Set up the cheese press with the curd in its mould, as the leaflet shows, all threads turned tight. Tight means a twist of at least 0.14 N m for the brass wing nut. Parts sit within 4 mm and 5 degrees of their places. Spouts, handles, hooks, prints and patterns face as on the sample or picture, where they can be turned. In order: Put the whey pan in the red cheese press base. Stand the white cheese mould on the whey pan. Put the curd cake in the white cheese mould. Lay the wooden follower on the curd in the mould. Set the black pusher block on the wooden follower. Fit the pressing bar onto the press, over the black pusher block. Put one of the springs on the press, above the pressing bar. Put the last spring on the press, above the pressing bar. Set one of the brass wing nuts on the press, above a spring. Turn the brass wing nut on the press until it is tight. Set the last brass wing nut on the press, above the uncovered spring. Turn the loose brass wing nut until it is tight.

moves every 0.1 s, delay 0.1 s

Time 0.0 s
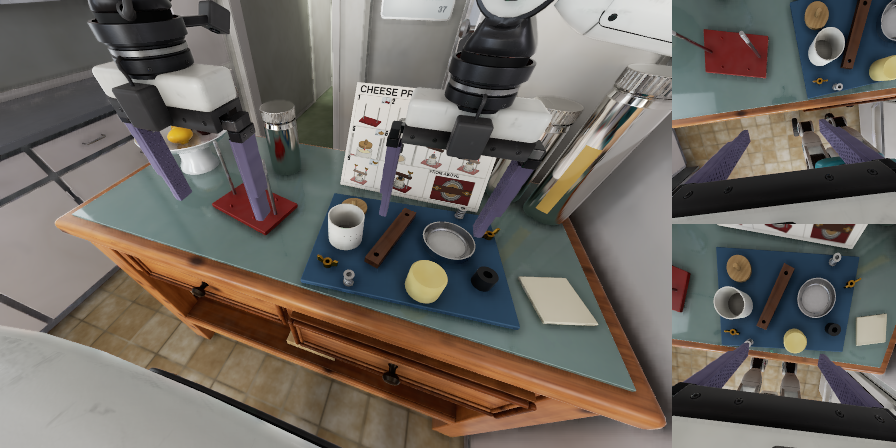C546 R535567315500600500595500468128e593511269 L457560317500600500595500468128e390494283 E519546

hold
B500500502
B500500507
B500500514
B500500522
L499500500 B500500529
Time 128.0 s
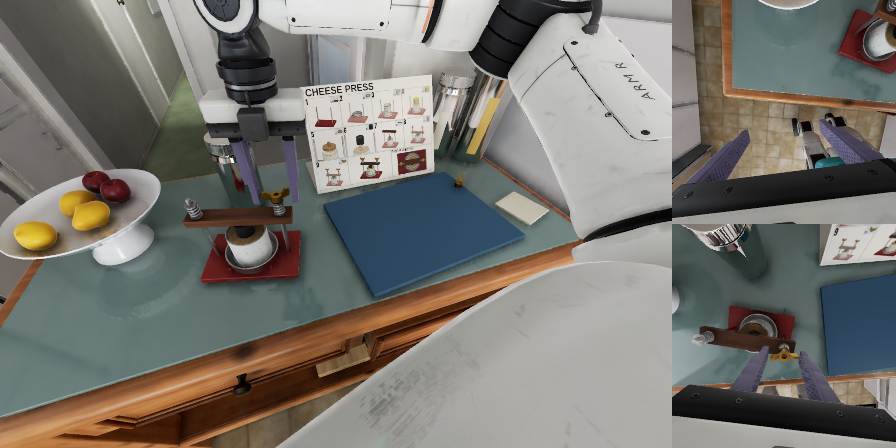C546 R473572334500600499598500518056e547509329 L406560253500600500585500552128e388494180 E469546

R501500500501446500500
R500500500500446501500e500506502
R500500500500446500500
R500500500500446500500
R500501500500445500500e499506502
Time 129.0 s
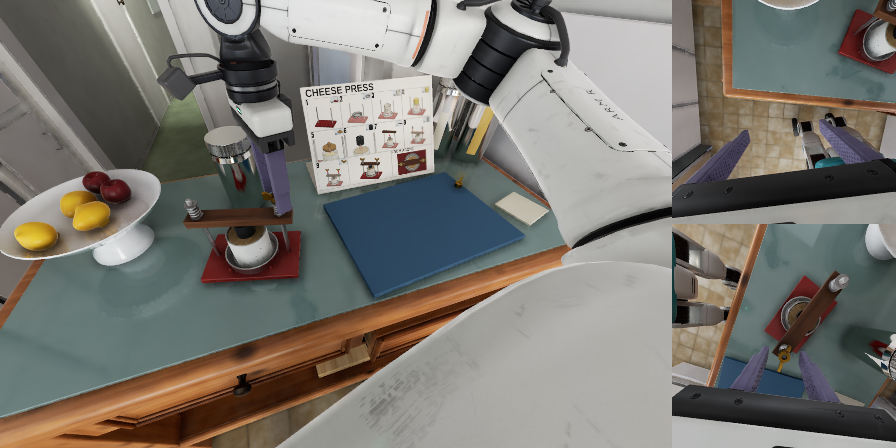C546 R473572334500600499440501580054e547516331 L406560253500600500585500552128e388494180 E469546

R499500500500498500480
hold
hold
R500500499500500500492
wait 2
R500500499500521500500
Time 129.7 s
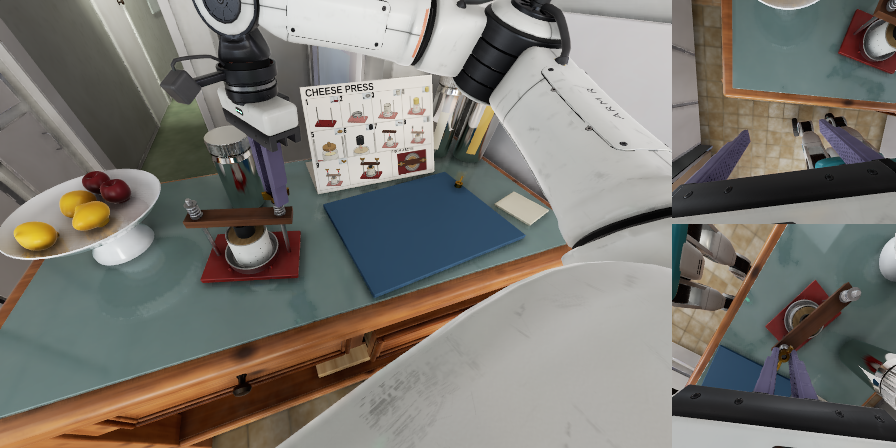C546 R473572334500600500432500573019e547516331 L406560253500600500585500552128e388494180 E469546

R500500499500542500500
R500500499500550500500
R500500499500550500500e501493498
R500500499499549500500
R500500499499549500500
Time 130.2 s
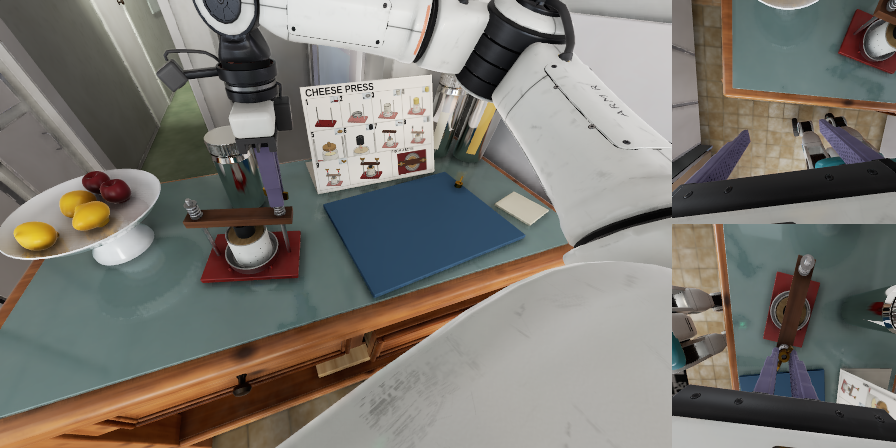C546 R473572334500600500494500600019e547514330 L406560253500600500585500552128e388494180 E469546

R500500499500550500500e500492498
R500500499499550500500
R500500499499549500500
R500500499499549499500e500492497
R500500499499550500500
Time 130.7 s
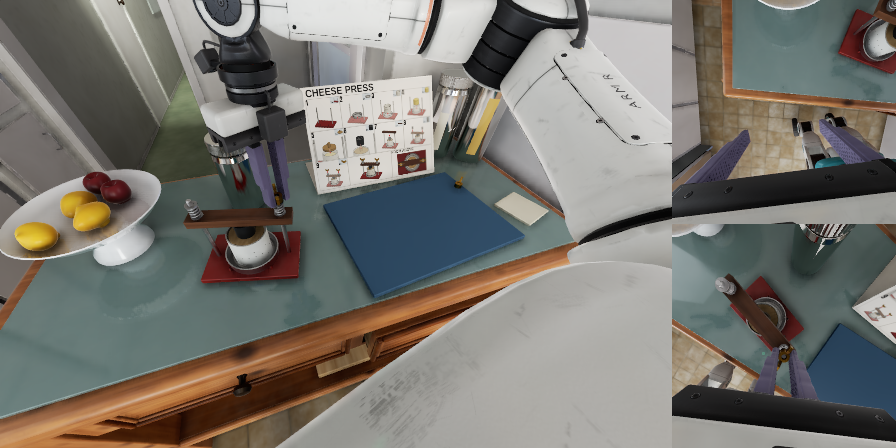C546 R473572334500600500577500564019e548511329 L406560253500600500585500552128e388494180 E469546

R500500499500548500500
R500500499499536500500
R500500499499524500500
R500500499500518500500e499495498
R500500499499517500500
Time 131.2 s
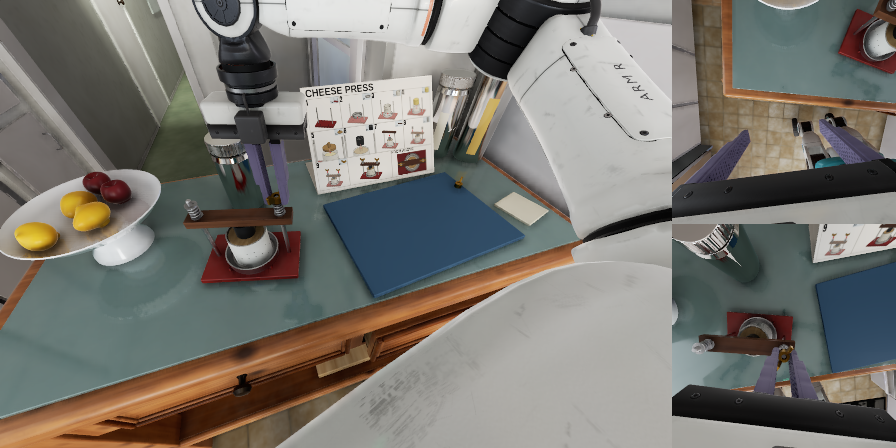C546 R473572334500600500600500495019e548509328 L406560253500600500585500552128e388494180 E469546

R500500499499517500500
R500500499500517500500
R500500499500517500500
R500500499499517500500
R500500499499517500500
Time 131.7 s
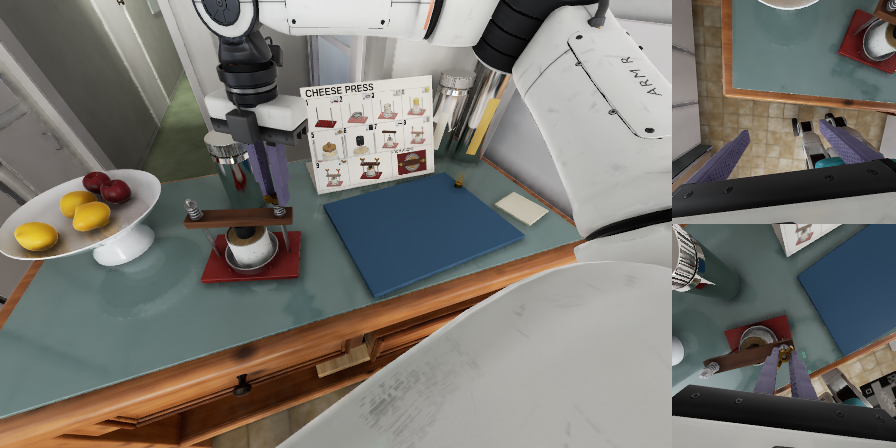C546 R473572334500600500593500463019e548507328 L406560253500600500585500552128e388494180 E469546

R500499499500516500500
R500499499500513500500e499494497
R500499499499509500500
R500500499499506500500
R500500499500506500500
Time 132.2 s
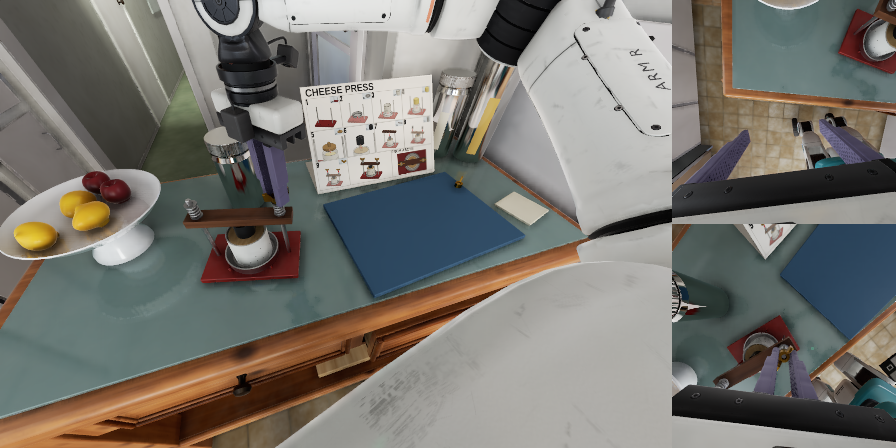C546 R473572334500600500581500441019e548505327 L406560253500600500585500552128e388494180 E469546

R500500500500499500500
hold
hold
hold
hold
R500500500500503500500
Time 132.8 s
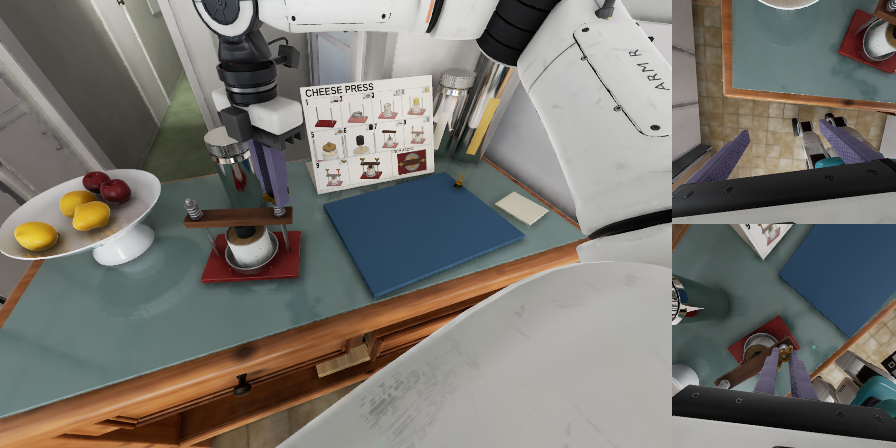C546 R473572334500600500580500440019e548505327 L406560253500600500585500552128e388494180 E469546

R500500500500507500500
R500500500500506500500
hold
hold
R500500500500501500511
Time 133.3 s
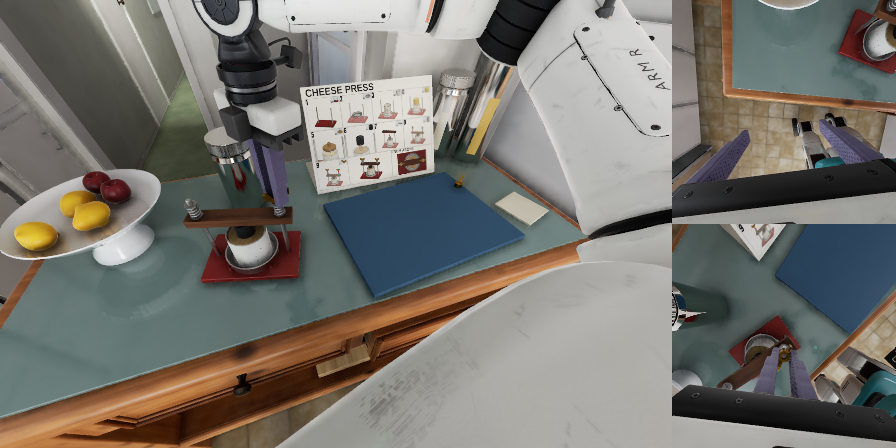C546 R473572334500600500576500436019e548505327 L406560253500600500585500552128e388494180 E469546

hold
hold
hold
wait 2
R500500500500501500514
hold
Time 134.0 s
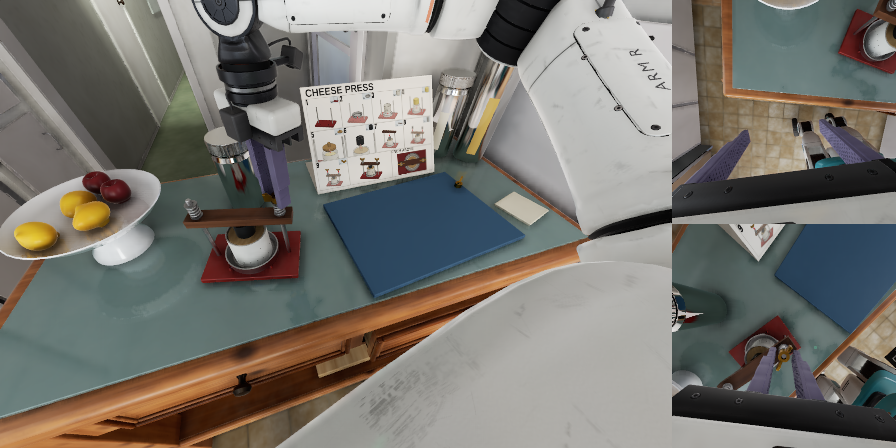C546 R473572334500600500576500435030e548505327 L406560253500600500585500552128e388494180 E469546

R500500500500500500500
hold
hold
R500500500500500500468
hold
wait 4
